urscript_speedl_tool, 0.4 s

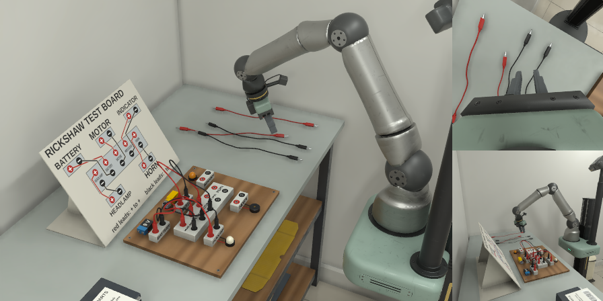R 129 959 1537, 36 93 4, 11 0 -99, 24. Camera 1048, -1 56 83, 100 2 0

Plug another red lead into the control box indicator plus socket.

speedl(in_tool([0.120, -0.132, 0.068, -0.20, 0.57, 0.36]), a=5)
rq_move(199)
